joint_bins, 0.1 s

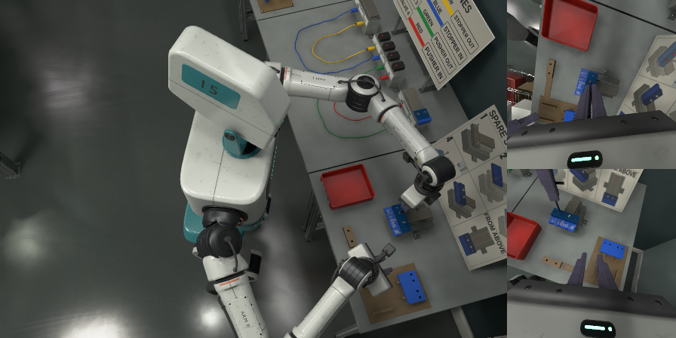R joints 62 59 -59 122 -112 72 23, 496 -176 139, 44 32 -84, 59 -81 1, 24. L joints 90 3 -79 57 -96 99 -167, 551 11 153, -1 0 -100, 65 76 0, 4. Torso joints 392. Base. Camera 205 -489 1432, -9 39 -92, 99 17 -3

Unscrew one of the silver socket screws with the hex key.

128 128 128 128 128 128 128 48 128 128 128 129 128 128 135 1 128 128 128 128
